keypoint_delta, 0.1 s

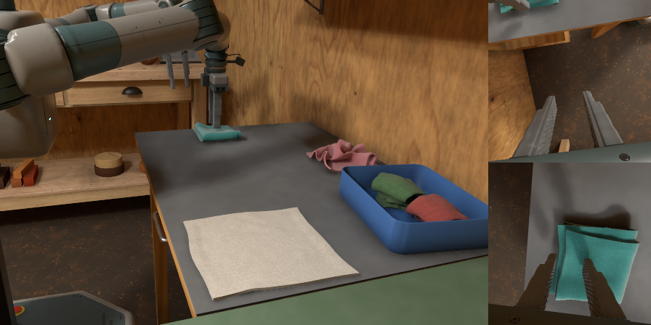R -85 363 1328, -2 100 5, 32 5 -95, 40. L -219 271 1484, 10 99 3, -94 10 -33, 40. Base. Camera 1203, 1 35 94, 100 -3 0

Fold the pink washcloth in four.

R507500504491493522491504523 L500500500 B500500500
